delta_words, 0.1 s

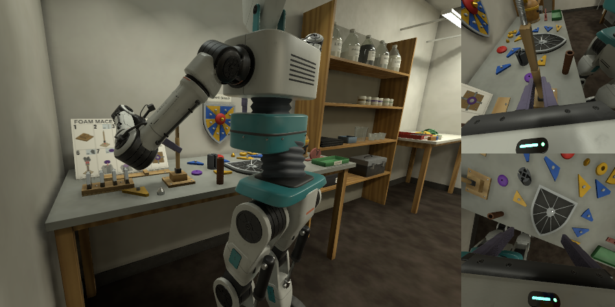R 116 23 1098, 0 100 0, 69 0 72, 128. L -232 186 929, 61 57 55, 66 1 -75, 18. Base. Camera 1100, 1 21 98, 100 -3 0

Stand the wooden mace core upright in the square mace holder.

R right 0 L down 7 tipaway 0 close 7 B500500500
